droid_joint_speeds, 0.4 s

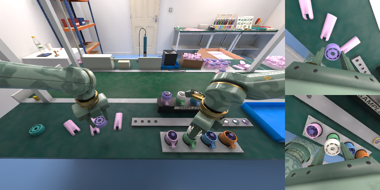R joints 143 49 -129 132 -102 80 -172, 419 -213 94, -1 0 -100, 68 -73 -1, 50. L joints 133 44 -119 122 125 -85 135, 465 188 92, 0 0 -100, 63 -77 0, 50. Torso joints 169. Base. Head 0 42. Camera 231 0 456, 74 0 -67, 0 -100 0

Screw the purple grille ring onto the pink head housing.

[0.00, 0.00, 0.00, 0.00, 0.00, 0.00, 0.00, 0.60, -0.04, -0.66, 0.17, 0.02, 0.00, 0.19, 0.38, 0.60, 0.000, 0.000, 0.000, 0.000, 0.00, 0.00]
